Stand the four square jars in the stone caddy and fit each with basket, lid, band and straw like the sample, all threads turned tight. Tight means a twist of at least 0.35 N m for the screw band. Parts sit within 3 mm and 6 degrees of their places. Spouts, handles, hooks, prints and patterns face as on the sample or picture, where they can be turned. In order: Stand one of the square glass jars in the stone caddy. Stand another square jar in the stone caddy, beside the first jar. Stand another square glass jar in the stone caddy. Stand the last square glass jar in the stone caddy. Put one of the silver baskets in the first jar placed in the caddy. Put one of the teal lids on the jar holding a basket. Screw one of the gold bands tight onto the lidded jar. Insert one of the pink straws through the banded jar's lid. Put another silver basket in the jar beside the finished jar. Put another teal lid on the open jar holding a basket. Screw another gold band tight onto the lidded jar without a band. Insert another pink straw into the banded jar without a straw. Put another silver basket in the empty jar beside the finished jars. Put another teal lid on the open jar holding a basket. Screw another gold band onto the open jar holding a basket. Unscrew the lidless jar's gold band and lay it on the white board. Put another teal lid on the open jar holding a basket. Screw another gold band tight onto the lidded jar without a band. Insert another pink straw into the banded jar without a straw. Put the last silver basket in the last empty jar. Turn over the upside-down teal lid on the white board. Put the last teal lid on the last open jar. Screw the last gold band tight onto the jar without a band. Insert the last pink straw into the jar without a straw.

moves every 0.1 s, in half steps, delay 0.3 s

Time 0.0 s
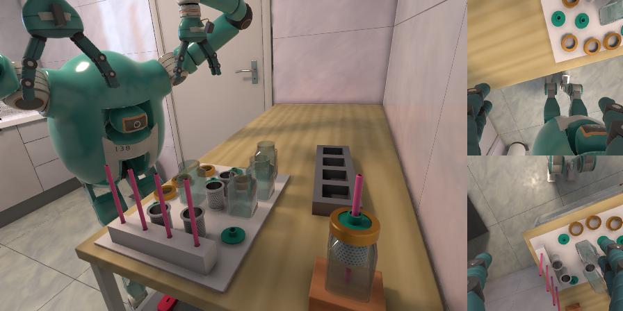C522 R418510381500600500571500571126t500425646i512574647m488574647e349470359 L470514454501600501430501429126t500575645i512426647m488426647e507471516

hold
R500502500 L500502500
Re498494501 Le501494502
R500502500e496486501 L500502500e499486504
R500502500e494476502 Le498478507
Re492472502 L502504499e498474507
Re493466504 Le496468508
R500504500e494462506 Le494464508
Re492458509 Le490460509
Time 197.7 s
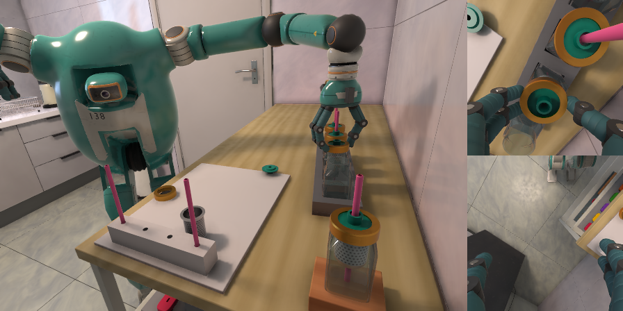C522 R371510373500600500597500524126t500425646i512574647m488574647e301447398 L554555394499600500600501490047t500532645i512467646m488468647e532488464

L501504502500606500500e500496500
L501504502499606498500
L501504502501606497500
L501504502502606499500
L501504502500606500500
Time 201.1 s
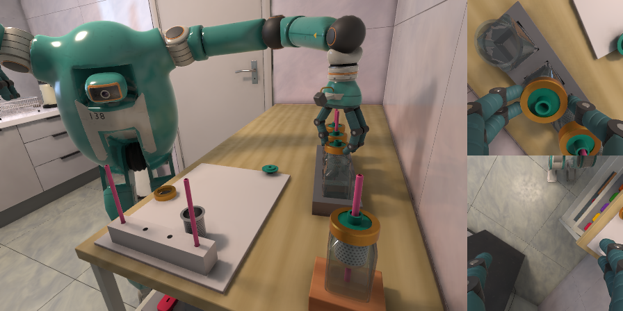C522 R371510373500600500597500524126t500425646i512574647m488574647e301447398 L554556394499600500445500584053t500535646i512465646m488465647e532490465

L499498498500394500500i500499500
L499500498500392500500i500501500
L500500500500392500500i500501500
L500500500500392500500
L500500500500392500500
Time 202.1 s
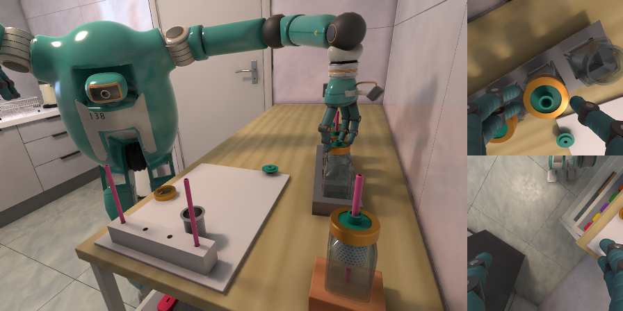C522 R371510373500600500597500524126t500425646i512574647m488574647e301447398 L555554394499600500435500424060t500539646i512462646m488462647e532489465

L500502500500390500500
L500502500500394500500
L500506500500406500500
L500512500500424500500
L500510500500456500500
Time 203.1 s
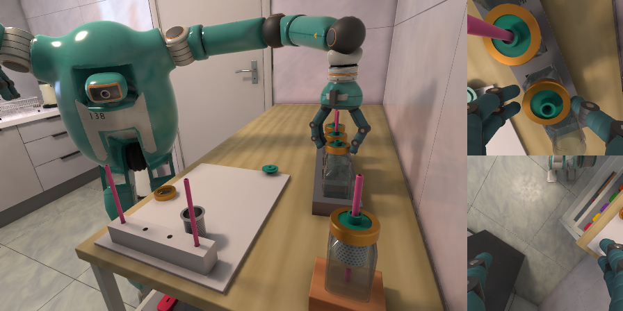C522 R371510373500600500597500524126t500425646i512574647m488574647e301447398 L554556394499600500569501427060t500539646i512462646m488462647e532489465

L500500500500504500500t500499500i500505500m500505500
L500500500500508500500t500501500i500505500m500505500
L500502500500532500500i500505500m500505500
L500502500500562500500i500505500m500505500
L500500500500586500500t500499500i500501500m500501500
L500500500500602500500t500488498i500507499m500507498
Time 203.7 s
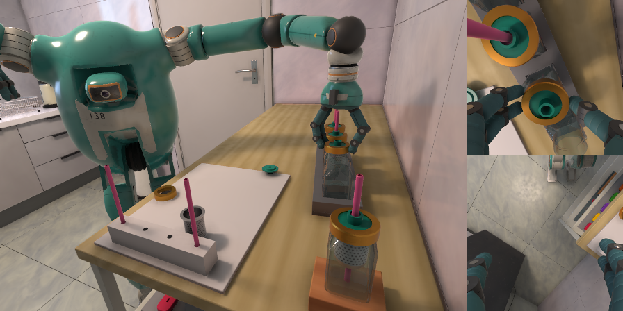C522 R371510373500600500597500524126t500425646i512574647m488574647e301447398 L555556394499600500564501423053t500538646i512468647m488468647e532489465

L500502500500608500500t500477494i500514496m500515496
L498502501500610500500t500470491i500520494m500521494
L498500501500610500500
L498500501500610500500i500521494m500522493e500494500
L500502500500610500500m500522494
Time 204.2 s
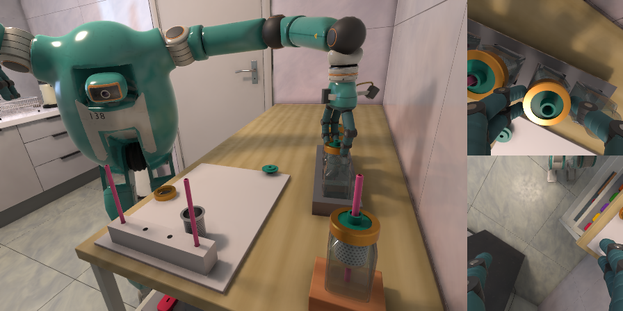C522 R371510373500600500597500524126t500425646i512574647m488574647e301447398 L555556394499600500484500401049t500536645i512471646m488470647e532490465

L500502500500610500500t500472492
L501502502500610500500
L499502503500608500500
L499502503500596500500
L501502502500578500500
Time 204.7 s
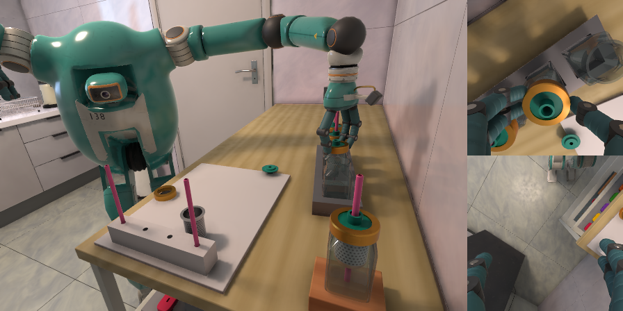C522 R371510373500600500597500524126t500425646i512574647m488574647e301447398 L555556394499600500407499462048t500535645i512471646m488470646e532490464

L501502502501556502500
L501502502501540502500
L499502503500532500500
L499502503500530500500
L499502503501530502500
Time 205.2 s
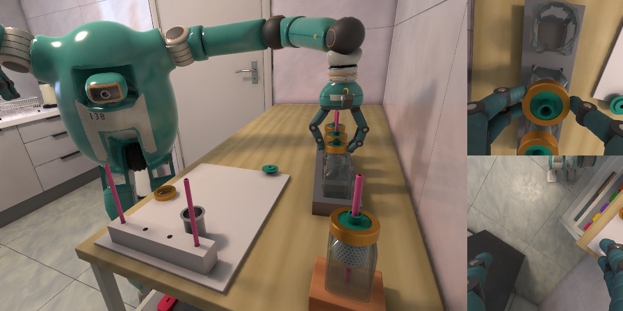C522 R371510373500600500597500524126t500425646i512574647m488574647e301447398 L555556394499600500406499533048t500535645i512471646m488470646e532490465

L501502502501528502500
L500502500502522499500
L498502501502516499500
L499500503501512502500
L499500503501512502500
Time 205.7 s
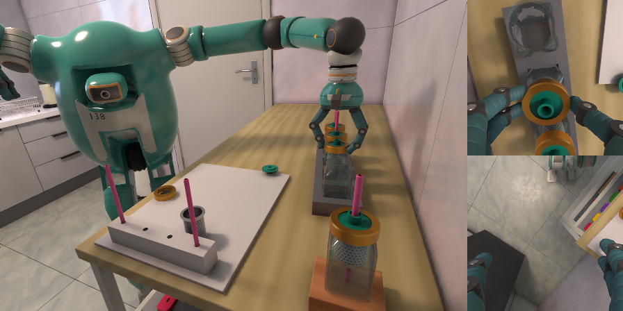C522 R371510373500600500597500524126t500425646i512574647m488574647e301447398 L555556394499600499417500556048t500535645i512470646m488470646e532490465

L499502503500512500500
L500500500500498500500
hold
hold
hold
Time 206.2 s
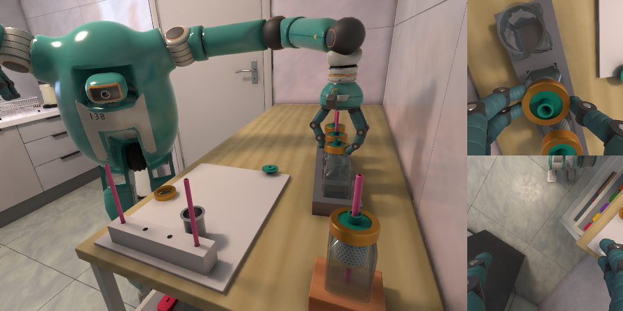C522 R371510373500600500597500524126t500425646i512574647m488574647e301447398 L555556394500600499422500563048t500535645i512470646m488470646e532491465

hold
Lt500479495i500516496m500517496
L501500502500500500500t500493499i500506499m500506499
Lt500501500i500499500m500499500
L501496502500502500500t500502500i500498500m500498500
L501478502t500503500i500497500m500497500
L500462500t500504500i500497500m500497500
L499470498t500503500m500497500
L497490499t500499500i500496500m500496500
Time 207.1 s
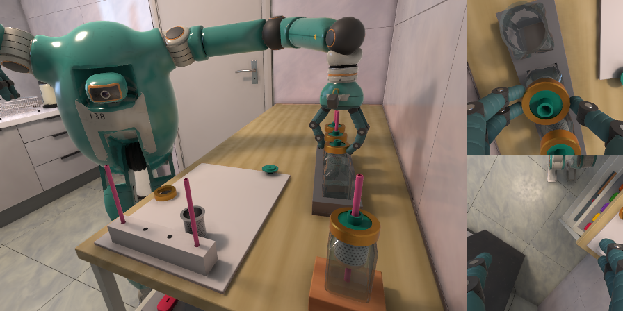C522 R371510373500600500597500524126t500425646i512574647m488574647e301447398 L555556394500600500420500561053t500538645i512468646m488468647e533490465

Lt500499500
hold
L497498499t500496500i500504500m500505500
L486486490500496500500t500488500i500512500m500512500
L470472478500488500500t500488500m500512500
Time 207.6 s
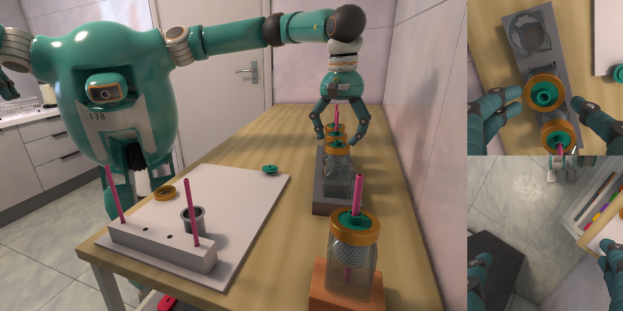C522 R371510373500600500597500524126t500425646i512574647m488574647e301447398 L554551394500600500421500561059t500539645i512463646m488463647e532488465

L445466459501472502500t500488500i500512500m500512500
L423468443501456502500t500497499i500502499m500503499
L407472434500446500500t500489497i500509498m500509498
L401474429500442500500t500498500i500501500m500502500
L399476428500440500500t500490497i500508498m500508498
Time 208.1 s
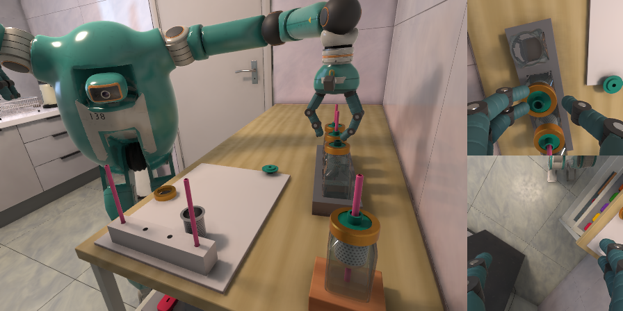C522 R371510373500600500597500524126t500425646i512574647m488574647e301447398 L546545388499600500412499548033t500526645i512476646m488476647e531488459

L398478426500440500500t500501502i500500501m500499501
L399482428501440502500t500495499i500504500m500504499
L398484426501440502500t500504502i500498502m500497501
L398484426500440500500i500498501
L398484426500440500500
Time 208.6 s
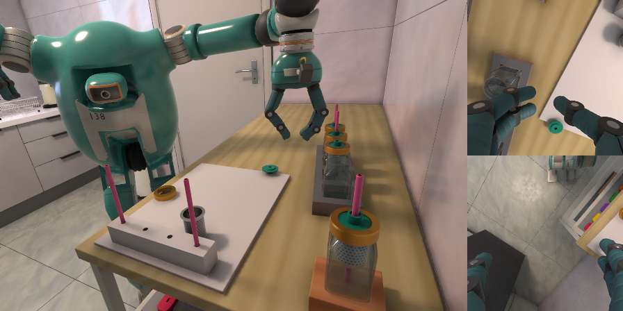C522 R371510373500600500597500524126t500425646i512574647m488574647e301447398 L519538368500600500400500497021t500519644i512481645m488482646e522488440

L397488428500440500500
L399492428500442500500
L407496434498446501500
L420502442498454501500
L442512458500468500500
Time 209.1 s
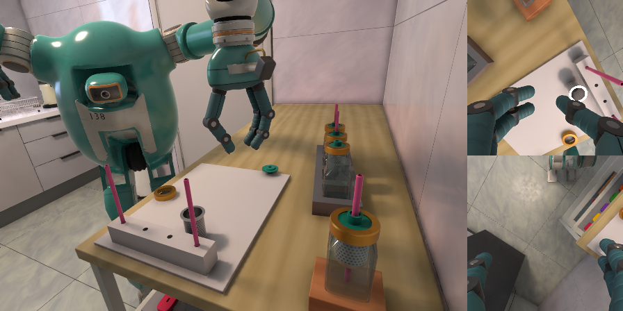C522 R371510373500600500597500524126t500425646i512574647m488574647e301447398 L492535349499600501417500444026t500522645i512479647m488480646e502487419

L462518473499480498500
L483514487
L495504497498498501500
hold
hold
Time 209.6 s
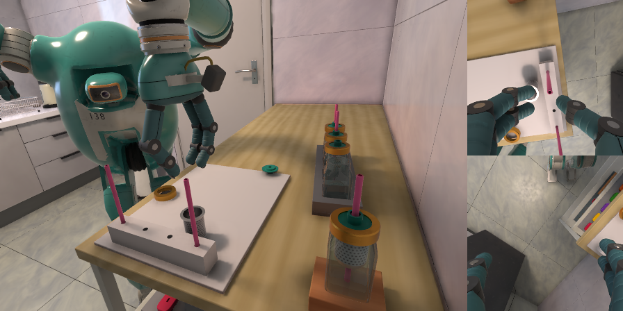C522 R371510373500600500597500524126t500425646i512574647m488574647e301447398 L475537337500600501439500421026t500522645i512479647m488480646e486487410

L500518500t500496500i500504500m500503500
L499536498t500495500i500505500m500504500
L500542500t500495500i500505500
L500536500t500495500i500505500m500504500
L500526500t500495500i500505500m500504500
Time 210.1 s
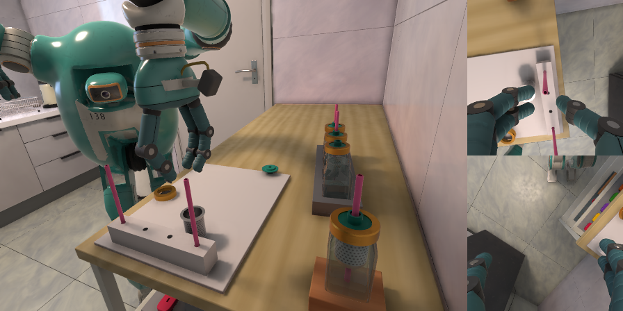C522 R371510373500600500597500524126t500425646i512574647m488574647e301447398 L475539337499600500439499421023t500520645i512481647m488481646e487490410

L500516500t500495500i500505500m500504500
Lt500495500i500505500m500504500
Lt500495500i500505500m500504500
Lt500495500i500505500m500504500
Lt500498500i500505500m500504500
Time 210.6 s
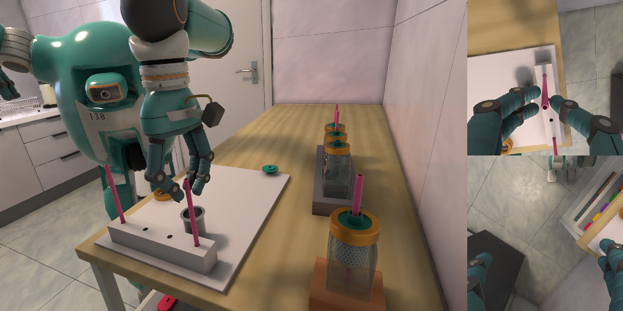C522 R371510373500600500597500524126t500425646i512574647m488574647e301447398 L475547336499600500439499421008t500513645i512488647m488486646e487493410

Lt500501500i500500499m500504501
Li500500499m500504500
Lt500498499i500502499m500502500
Lt500495498i500505499m500501499
Lt500492497i500508498m500503498
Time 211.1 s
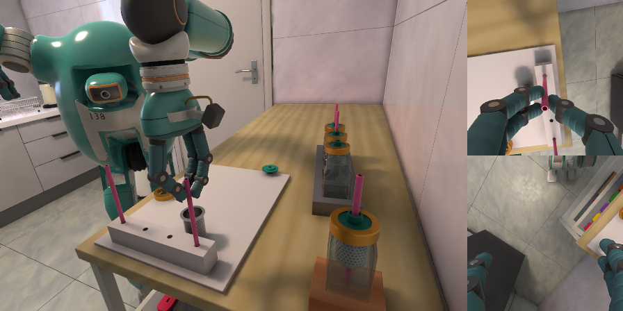C522 R371510373500600500597500524126t500425646i512574647m488574647e301447398 L475547336499600500439499421002t500511646i512491647m488492647e487493410

hold
Li500507497
Li500508497
hold
hold
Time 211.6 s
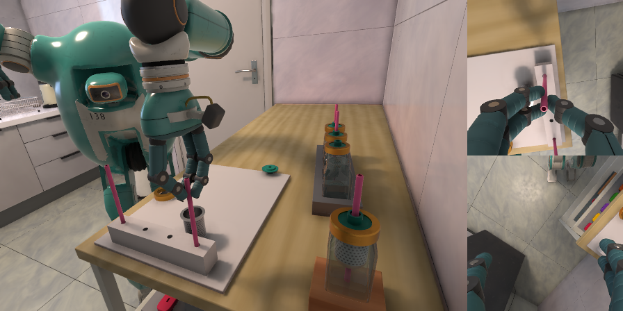C522 R371510373500600500597500524126t500425646i512574647m488574647e301447398 L475547336499600500439499421000t500508645i512491647m488496645e487493410

L500476500
L503452503
L522434516502498499500
L542432533502496499500
L569442551500492500500
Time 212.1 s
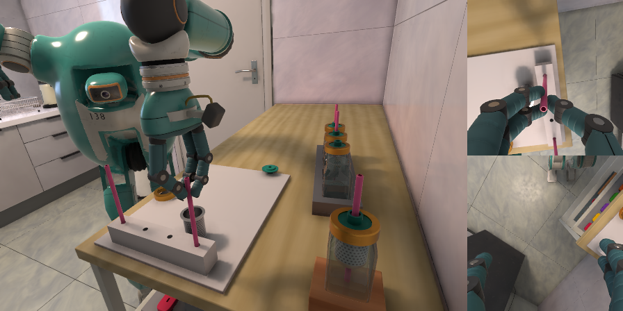C522 R371510373500600500597500524126t500425646i512574647m488574647e301447398 L475543336499600500439499421000t500508645i512492647m488496645e487490410

L591456565501488497500
L599466573503486497500
L599468573502486499500
L599468571502486499500
L599470573503488497500
